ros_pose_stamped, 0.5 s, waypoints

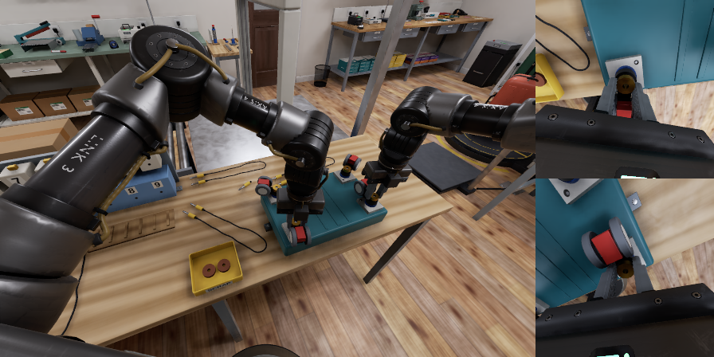R 609 -244 108, 0 0 -100, 24 -97 0, 25. L 465 -12 107, 0 0 -100, 14 -99 0, 26. Base. Camera 131 13 602, 70 11 -70, 16 -99 0
right_pose: {position: {x: 0.6092, y: -0.2445, z: 0.1078}, orientation: {x: -0.993, y: -0.121, z: 0.000, w: 0.002}}
right_gripper: {position: 0.0250}
left_pose: {position: {x: 0.4646, y: -0.0119, z: 0.1073}, orientation: {x: 0.998, y: 0.069, z: -0.001, w: 0.000}}
left_gripper: {position: 0.0256}
base: {forward: 0.0000, left: 0.0000, turn_left: 0.000}

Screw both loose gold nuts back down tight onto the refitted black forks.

right_pose: {position: {x: 0.6065, y: -0.2506, z: 0.1074}, orientation: {x: -0.890, y: 0.457, z: -0.002, w: 0.002}}
right_gripper: {position: 0.0000}
left_pose: {position: {x: 0.4669, y: -0.0063, z: 0.1070}, orientation: {x: 0.896, y: -0.444, z: -0.001, w: 0.000}}
left_gripper: {position: 0.0000}
